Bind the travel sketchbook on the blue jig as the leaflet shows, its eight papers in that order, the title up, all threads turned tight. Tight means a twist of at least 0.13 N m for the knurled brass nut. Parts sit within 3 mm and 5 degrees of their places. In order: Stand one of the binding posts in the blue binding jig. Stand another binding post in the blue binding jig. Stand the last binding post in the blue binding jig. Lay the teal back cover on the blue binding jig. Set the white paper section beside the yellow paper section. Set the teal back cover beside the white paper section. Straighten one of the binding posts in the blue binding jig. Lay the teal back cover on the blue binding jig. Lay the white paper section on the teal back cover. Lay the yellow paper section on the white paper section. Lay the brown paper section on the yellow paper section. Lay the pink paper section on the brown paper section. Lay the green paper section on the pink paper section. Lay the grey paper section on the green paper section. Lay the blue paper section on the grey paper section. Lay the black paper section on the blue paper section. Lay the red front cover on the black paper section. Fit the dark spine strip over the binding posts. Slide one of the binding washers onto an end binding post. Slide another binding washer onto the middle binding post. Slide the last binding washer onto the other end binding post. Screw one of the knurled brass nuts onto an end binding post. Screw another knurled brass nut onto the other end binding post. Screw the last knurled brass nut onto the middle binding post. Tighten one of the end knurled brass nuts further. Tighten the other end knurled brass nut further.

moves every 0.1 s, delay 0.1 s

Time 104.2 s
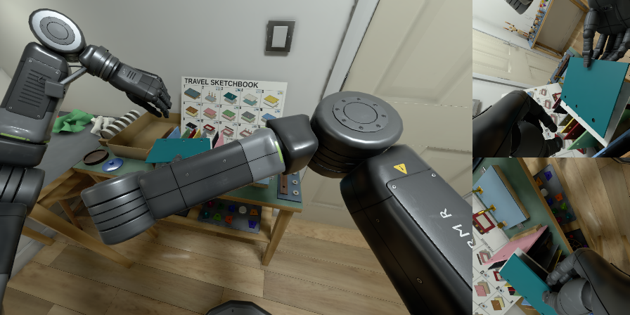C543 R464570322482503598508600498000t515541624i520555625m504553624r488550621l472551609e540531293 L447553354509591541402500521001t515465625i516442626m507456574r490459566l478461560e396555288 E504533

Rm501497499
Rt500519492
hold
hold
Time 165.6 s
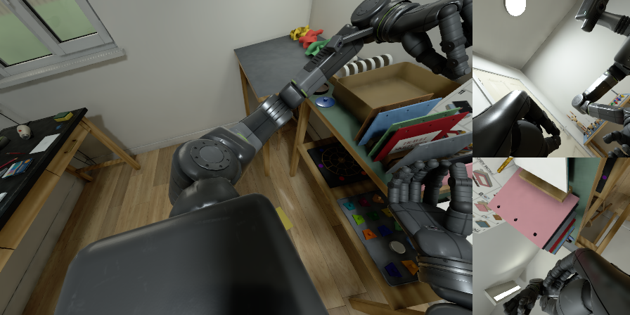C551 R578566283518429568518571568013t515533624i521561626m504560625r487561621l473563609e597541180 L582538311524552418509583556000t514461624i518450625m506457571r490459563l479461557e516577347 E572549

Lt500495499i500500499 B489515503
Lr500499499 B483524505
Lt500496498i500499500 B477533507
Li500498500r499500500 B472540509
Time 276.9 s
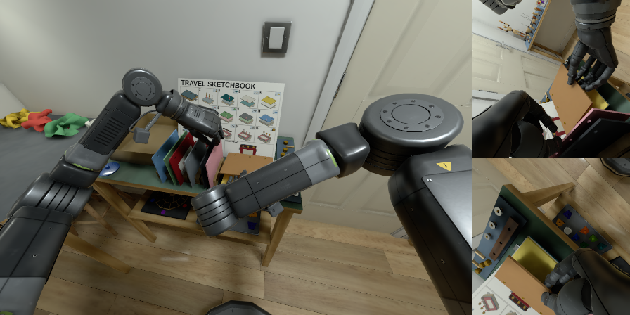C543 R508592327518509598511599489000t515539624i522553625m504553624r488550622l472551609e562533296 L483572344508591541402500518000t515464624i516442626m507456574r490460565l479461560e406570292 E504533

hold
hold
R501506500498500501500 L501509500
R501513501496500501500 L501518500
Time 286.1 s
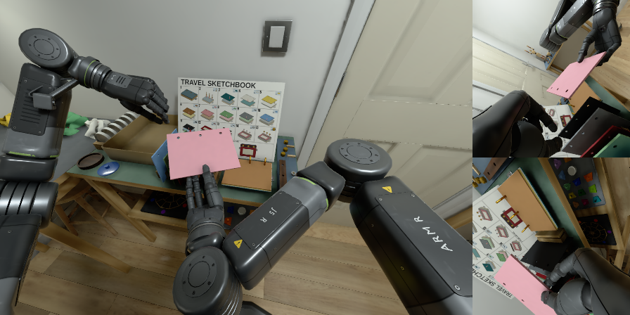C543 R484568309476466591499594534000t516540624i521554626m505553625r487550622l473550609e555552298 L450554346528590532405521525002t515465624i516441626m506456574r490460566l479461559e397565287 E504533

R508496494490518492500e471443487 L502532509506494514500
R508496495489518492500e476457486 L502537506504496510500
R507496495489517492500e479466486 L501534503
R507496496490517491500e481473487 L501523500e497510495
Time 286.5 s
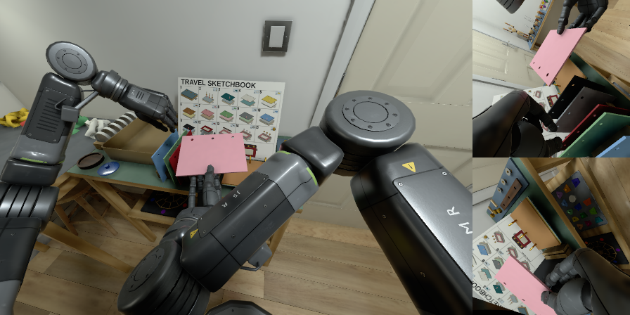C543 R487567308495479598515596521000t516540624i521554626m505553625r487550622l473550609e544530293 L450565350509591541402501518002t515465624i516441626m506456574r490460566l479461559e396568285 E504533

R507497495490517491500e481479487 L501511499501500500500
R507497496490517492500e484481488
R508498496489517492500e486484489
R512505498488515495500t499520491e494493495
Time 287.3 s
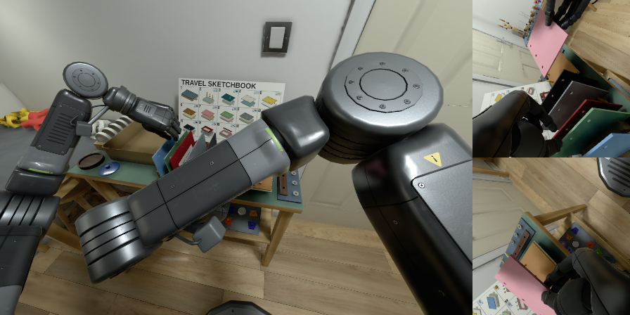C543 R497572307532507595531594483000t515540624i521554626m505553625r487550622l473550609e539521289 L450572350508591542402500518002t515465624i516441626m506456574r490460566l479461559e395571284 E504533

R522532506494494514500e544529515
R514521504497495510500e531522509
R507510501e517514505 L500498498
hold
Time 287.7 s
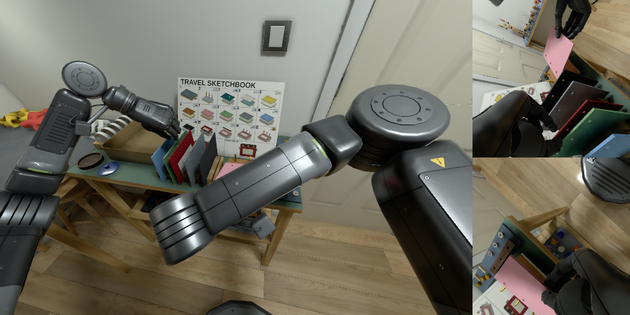C543 R505585309524521595516595475000t515540624i521554626m505553625r487550622l473550609e554531295 L450571350508591542402500518002t515465624i516441626m506456574r490460566l479461559e394571283 E504533

hold
hold
hold
hold
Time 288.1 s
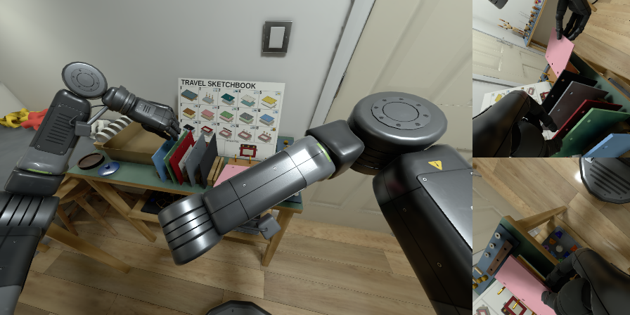C543 R505586310523521595515596475000t515540624i521554626m505553625r487550622l473550609e556532295 L450571350508591542402500518002t515465624i516441626m506456574r490460566l479461559e394571283 E504533

hold
L502498500
hold
hold
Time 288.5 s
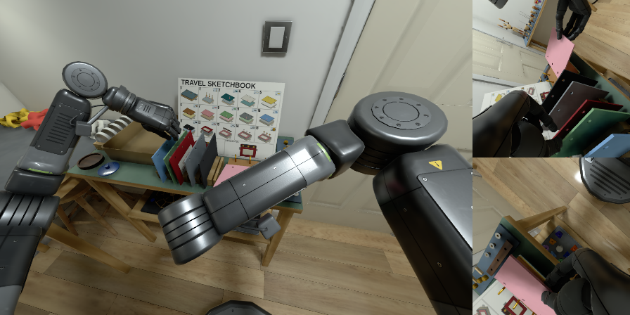C543 R505586310523521595515596475000t515540624i521554626m505553625r487550622l473550609e556532295 L450571350508591542402500518002t515465624i516441626m506456574r490460566l479461559e394571283 E504533

hold
R503497512504498503500e508487497
R506496526508497505500e514482495
R509496536508497505500e520486496
R509499535505498503500t499520492i499485494m500498499r501497499e519498499
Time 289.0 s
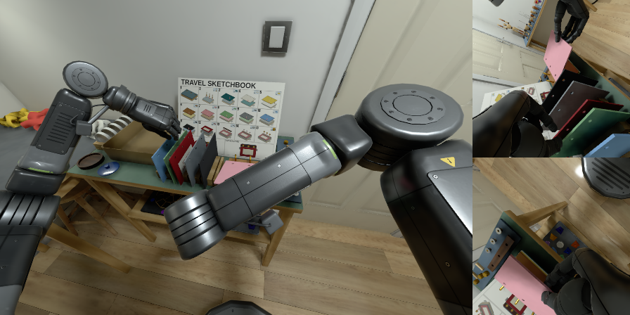C543 R506585314521517596513597480000t515540624i521554626m505553625r487550622l473550609e558528294 L450571350508591542402500518002t515465624i516441626m506456574r490460566l479461559e395571284 E504533

R507503529e512502500
R505505522e508505501
R503505511e503504501 L500499498
Re502503501
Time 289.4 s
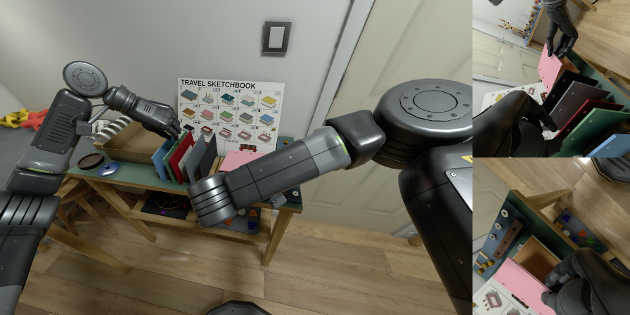C543 R508586326519514597511598484000t515540624i522553626m504553625r487551622l473550609e563528294 L450571350508591542402500518002t515465624i516441626m506456574r490460566l479461559e395571283 E504533

R501499499
hold
hold
hold
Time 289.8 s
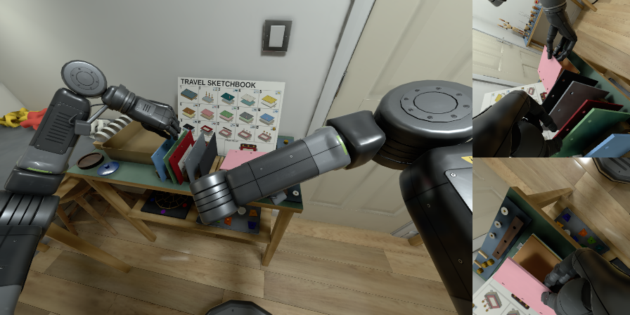C543 R508587327519514597511598484000t515540624i522553626m504553625r487551622l473550609e564529294 L450571350508591542402500518002t515465624i516441626m506456574r490460566l479461559e394571283 E504533

L501499499
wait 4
R501501499502499503500r501495498
R501504499503498505500
R501507498503499505500
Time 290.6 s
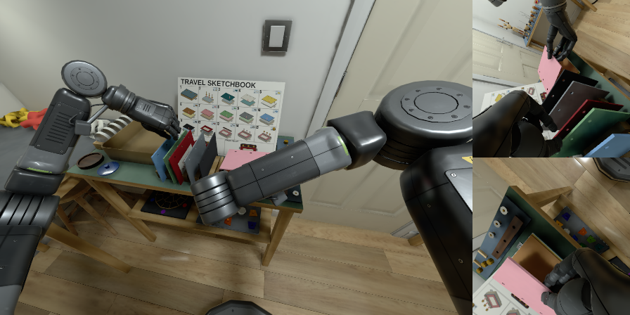C543 R508587327518513598509598485000t515540624i522553626m504553625r488551622l473550609e564529294 L450571350508591542402500518002t515465624i516441626m506456574r490460566l479461559e395571283 E504533

R501509498
R501509499
R501509499
R501505499
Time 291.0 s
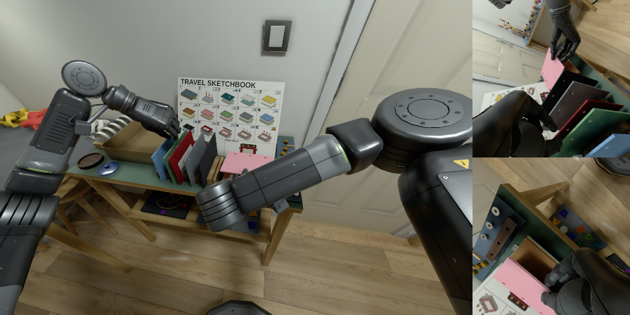C543 R508591327517512598506599487000t515540625i522553626m504553625r488550622l473550609e565531295 L450571350508591542402500518002t515465624i516441626m506456574r490460566l479461559e395571283 E504533

R501502499
hold
hold
R500505500498500500500 L501508499
R500511501497500499500t500521492m500499500 L500518500
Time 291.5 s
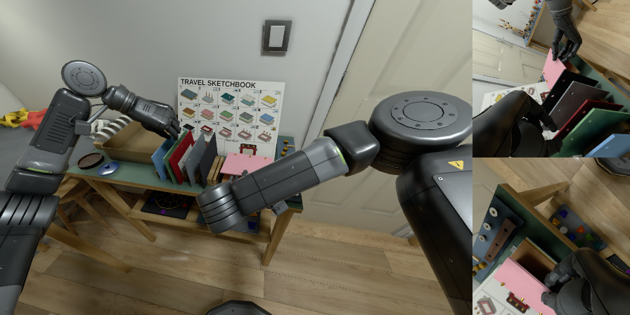C543 R508592327517512598506599487000t515540625i522553626m504553625r488550622l473550609e565532295 L450571350508591542402500518002t515465624i516441626m506456574r490460566l479461559e394571283 E504533

R500511500497500499500 L500524500
L500520500
R501499499 L501512498
hold
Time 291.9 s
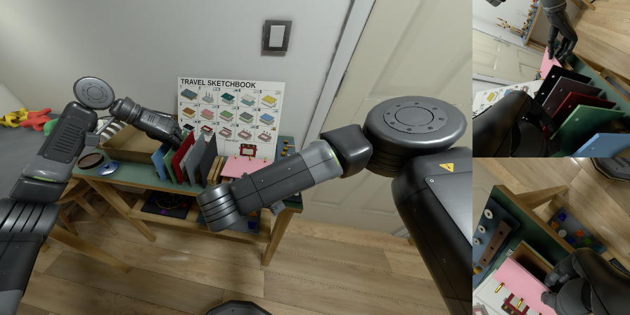C543 R508596327517515597507598484000t516540625i522553626m504553625r488551622l473550609e564534295 L450579350508591542402500518002t515465624i516441626m506456574r490460566l479461559e394575281 E504533

hold
Rt500516494i498489495r501496498 Lt500497500i500503500
Rt500505499i499496499m500499500r500499499 Lt500495500i501506500
Rt500499500i500501500m500501500r500501500
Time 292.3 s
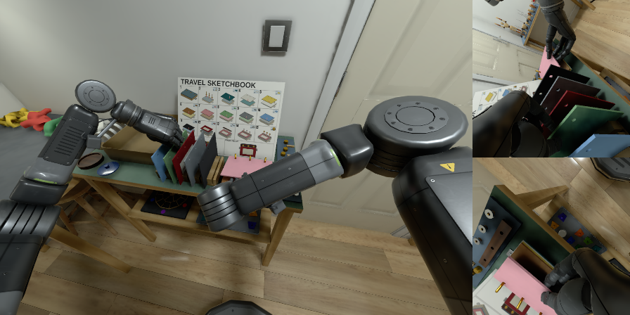C543 R508595327517515597507598484000t516540625i522554626m504553625r488550622l473550609e564534295 L450580350508591542402500518000t515464624i516443626m506456574r490460566l479461559e393575280 E504533

Rt500499500m500502500r500502500l500502500 Lt500495500i501506499
Rt500499500i501502500m500503500r500502500l500503500 Lt500497499
Rt500498500i500502500m500503500r500503500l500504500 Lt500491497i501509497m501500498r500500498l500499499
Rt499495499i500506499m500506500r500507500l500507500 Lt501486494i502515494m501500497r500500497l500500497
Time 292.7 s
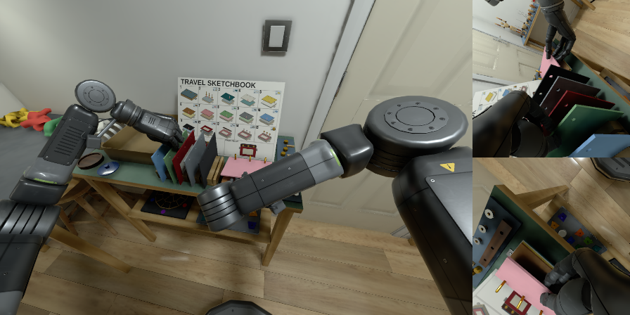C543 R508595327517515597507598484004t516537625i523556626m504556625r488553622l473552609e564534295 L450580350508591542402500518000t515461625i517446626m506456574r490460566l479461559e393575281 E504533

Ri499506499m500506500r500507500l500511500 Lt502484494i503516493m500500497l501500497
Ri499504499m500507500r500506500l500509500 Lt502484494i503517493m500500497r500500497l501500497
R501500499i499501500m499507501 Lm500500497r500500497
R501500498m499507502 L501496500m500500497l500500498
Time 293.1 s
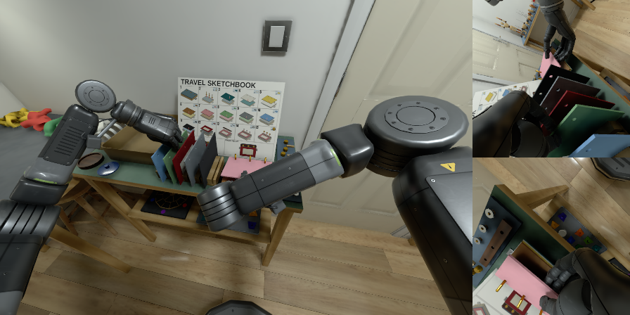C543 R508595328517515597507598484012t515533624i522561625m504558624r488560622l473562609e564534296 L450580350508591542402500518000t516460624i517447626m506456570r490460562l479461556e393575281 E504533

R499499490m499507502 L501484500m500500497r500500497l500500498
R497496481m499507502 L501469499
R496489472500499501500m500506502 L501453499m500500497r500500497l500499498
R495480470502498501500m500499500 L502445498
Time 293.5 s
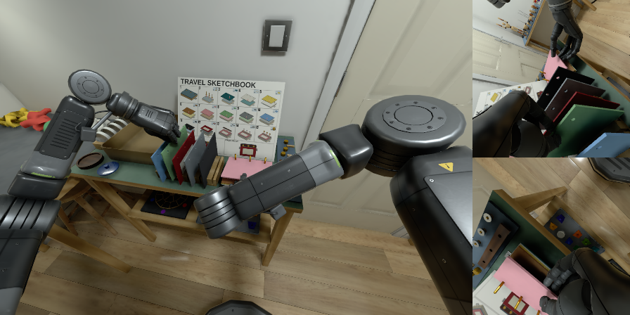C543 R507594323517515597507598484015t515533624i521561625m503565625r488561622l473563609e563534295 L449573350508591542402500518000t515460624i516447626m506456567r491460559l479461554e394573282 E504533

R494479474506494503500m501496500 L502441498m500500497r499499498l500499498
R492482482510489505500 L502440498
R491488490512486506500 L501441498
R492491494513485507500 L501444497499501498500m500499499r500499499l500499499e513461512
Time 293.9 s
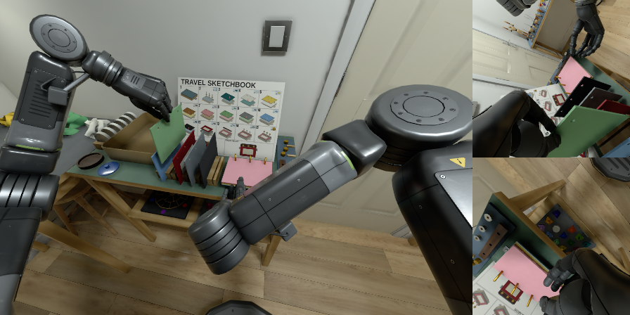C543 R504587315506507600503600493014t515532624i521561625m504561626r488561622l473563609e562530295 L450552350508591542402500518000t515460624i517447626m506456564r490459557l479460552e399561289 E504533

R492494496513484507500 L501457493497503493500e504473503
R492494496513484507500 L501473488495505487500e496488497
R491494496513484506500 L501489485493506484500r500498499e492504494
R491493496513484507500 L501497484492507482500e492514494
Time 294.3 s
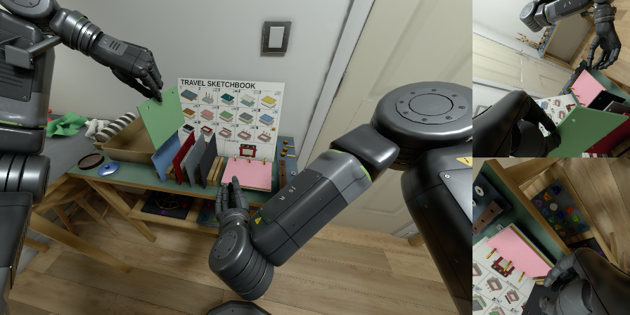C543 R500585314486490599494599509014t515532624i521561625m504561626r488561622l473563609e564529294 L450538347519591537403512522000t515460624i517447626m506455563r490458556l478459551e401551291 E504533

R491494497513484507500e511506501 L502502484492507482500
R492494497513484507500e518518503 L502504484492507482500
R491494498513484507500e525528504 L503503484492507483500
R492493497514484507500e529536502 L503503484492507482500
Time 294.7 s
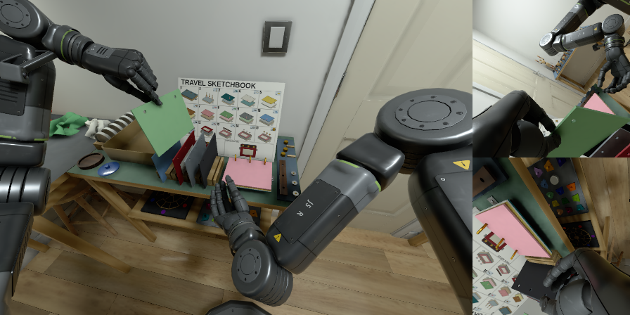C543 R495582313468472590482596523014t515532624i521561625m504561626r488561622l473563609e568531294 L452538341543587525411536528000t515460624i517447626m506455563r490457556l478459551e398557289 E504533

R491493498514484507500e528532500 L503503484492507482500
R491493497514484506500e522521498 L502503484493507482500
R490493498513484506500 L502504484492507483500
R490493498514484507500 L502503484492507482500
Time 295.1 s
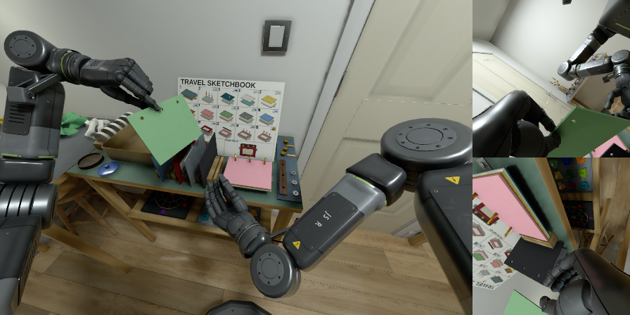C543 R491579311454454576468588534014t515532624i521561625m504561626r488561622l473563609e578542295 L453539335564576512425559531000t515460624i517447626m506455563r490457556l478459551e396567286 E504533

R491493498513484507500 L503504483492507482500
R490493499513484507500 L503504484493507483500e508531493
R488489501513484507500e512509496 L503504486494506485500e508527494
R485487502513485507500e511513497 L503503489495505488500
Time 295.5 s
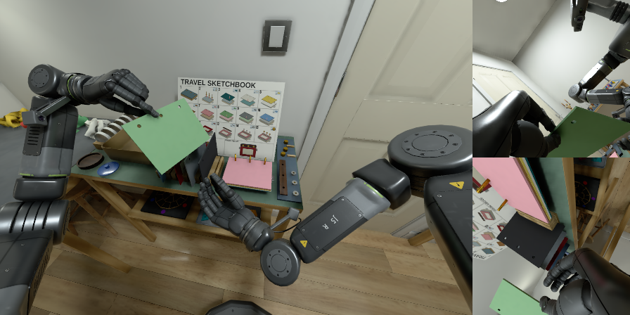C543 R486576311445438556452578540014t515532624i521561625m504561626r488561622l473563609e583545294 L454540329580560499443577530000t515460624i517447626m506455563r490457556l478459551e397578283 E504533

R484484506509489505500e506507499 L502502493496503493500
R484481508506494502500 L501499496498502497500
R489485506
R495492502501499500500
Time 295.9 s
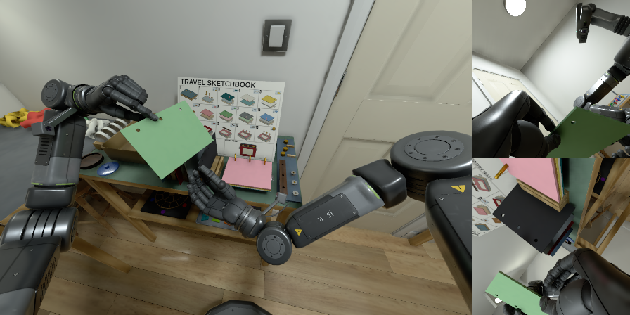C543 R480570312443429542443571541014t515532624i521561625m504561626r488561622l473563609e585547293 L454541326585552493452583529000t514460624i517447626m506455563r490457556l478459551e398584281 E504533

R500498499 Lt504484494i503516494
L502499499
hold
hold
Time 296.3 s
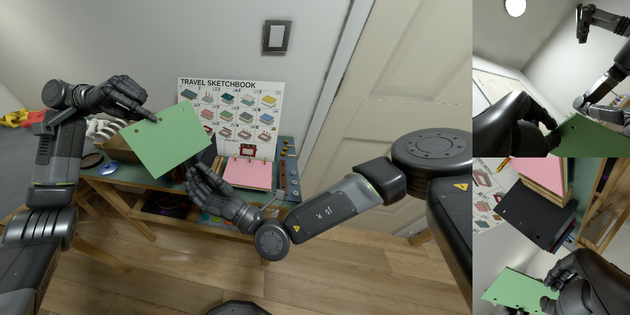C543 R479569313442429541443571541014t515532624i521561625m504561626r488561622l473563609e584546293 L455541326585552493452583529000t515459624i521447626m506455563r490457556l478459551e399583282 E504533

R494499502504503502500 Li499517492
R488498505508505504500
R484495507509506504500
R486490507507504503500e485513504 Lt506485494i503516493
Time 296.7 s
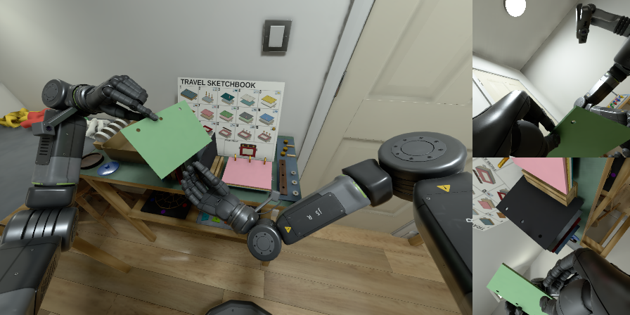C543 R476569314446425539442566548014t515532624i521561625m504561626r488561622l473563609e581549294 L455541326585552493452583529000t514459624i516447626m506455563r490457556l478459551e399584282 E504533

R489487506504502501500e494510501
R492486505e498505500
R495490504
R498495501
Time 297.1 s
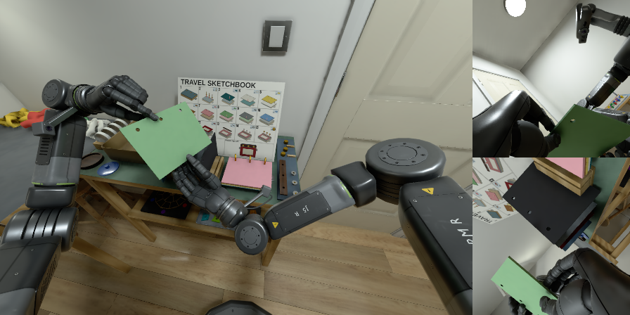C543 R472564317448423537443563552014t515532624i521561625m504561626r488561622l473563609e577553295 L455541326585552493451583529000t515460624i516447626m506455563r490457556l478459551e399584282 E504533

hold
Rt500502500i500497500m500496500r500496499l500497500
Rt500504500i500495500m500494500r500494499l500495500
Rt500504500i500495500l500495500
Rt500504500i500495500m500494499r500495500l500495500
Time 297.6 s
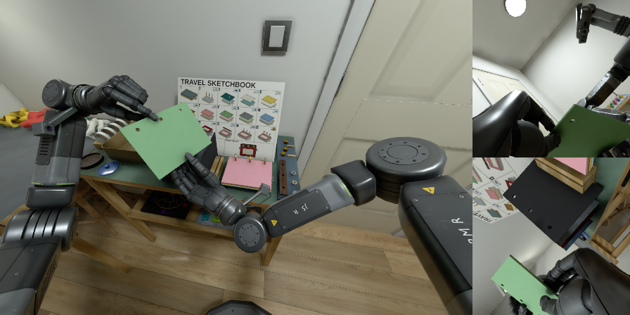C543 R472564317448423537443563552009t515534624i521559625m504558626r488558621l473561609e577552295 L455541326585552493452583529000t515460624i516447626m506455563r490457556l478459551e399584282 E504533

Rt500504500i500495500m500494499r500496500l500495500
Rt500504500i500495500r500496500l500495500
Rt500503499i500498499m499500500r500495500l500495500
Rt501511496i499495498m500499499l500496500
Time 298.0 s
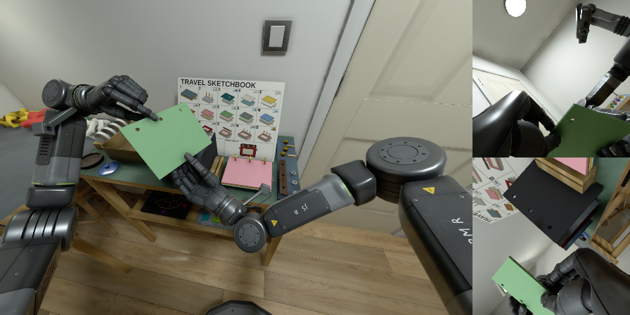C543 R472564317448423537443563552001t515537625i521554626m504552625r488552621l472554609e577552295 L455541326585552493452583529000t515459624i517447626m506455563r490457556l478459551e399584282 E504533

R501498499t502518493i499492496m500497498
Rt502519492i499490495m501496497r500498499
Rt502519492i499488495m500494497r500497499l500499500 Lt504488496i502512496
Rm500495498 Lt501496499i500504499
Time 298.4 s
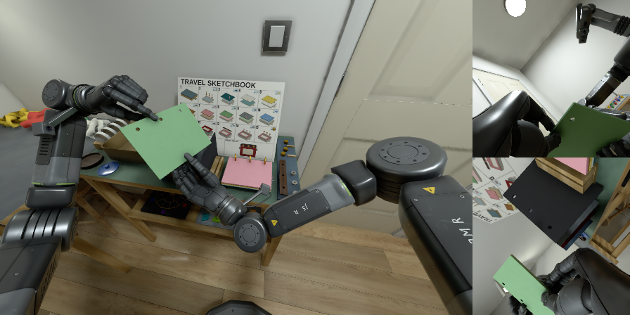C543 R472564317448423537443563552000t515539624i521554625m504552625r487549622l472550609e577552295 L455541326585552493452583529000t515459624i517447626m506455563r490457556l478459551e399584282 E504533

Rt501518493r501497499 Lt500501500i500499500
Lt500502500
Lt500502500i500499500
Lt501502500i500498500
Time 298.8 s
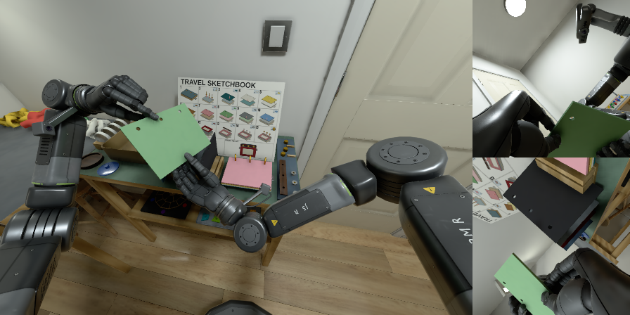C543 R472564317448423537443563552000t516539624i521554625m504551625r488548622l472550609e577552295 L455541326585552493452583529000t515461624i516445626m506455563r490457556l478459551e399584282 E504533

Lt501503500
hold
Lt500501500i500498499m500502503r500502504l500500502
Li499498499m500501503r500501504l500501503
R502500498500501500500 L501498499t499500500m500501507r500502507l501502506
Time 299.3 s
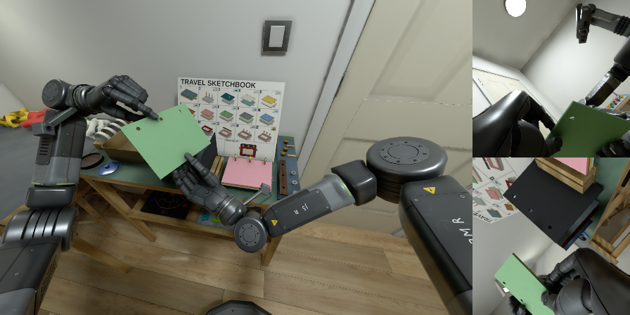C543 R472564317448423537443563552000t516539624i521554625m504551625r488548622l472550609e577552295 L455541326585552493452583529000t516464624i517443625m506456565r490458558l478459552e399584282 E504533

R508508493499503499500 L497492502l500501503
R514515489497506498500 L493486505r500500504
R516512488494511496500 L491483506m500500502r500500502l500500502
R513503490491514495500e496508500 L493485504t500501500m500500502r500500502
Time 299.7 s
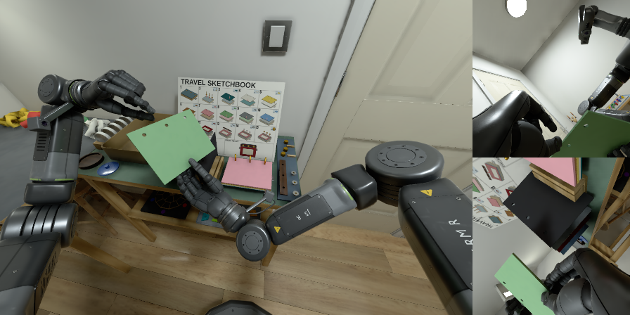C543 R475568315449425541447566553000t516539624i521554625m504551625r488548622l472550609e578554295 L453538328585552493452583529000t515464624i516441625m506456570r490459564l478460556e399582283 E504533

R509497491490517493500e492510501 L496490502m500500502
R507496493490517493500 Lm500500502r500500502l500500502
R507497493490517492500 Lm500500502r500501501
R508496493490517493500 L502500500501500501500
